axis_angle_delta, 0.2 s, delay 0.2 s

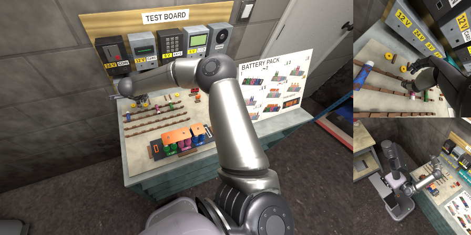R 598 -67 923, -1 0 -100, 88 -47 -1, 29, tips 13 19 105, 20 60 105, 5 60 105, -8 34 55. Base. Head -25 52. Camera 119 -33 1385, 56 -26 -79, -42 -91 0

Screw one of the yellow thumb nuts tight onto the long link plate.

position: 6.2 4.2 -1.8; rotation: 0.00 -0.03 1.00 20.7; thumb: 0.0 0.1 -0.1; index: 0.0 0.0 0.0; middle: 0.0 0.0 0.0; ring: 0.0 0.0 0.0
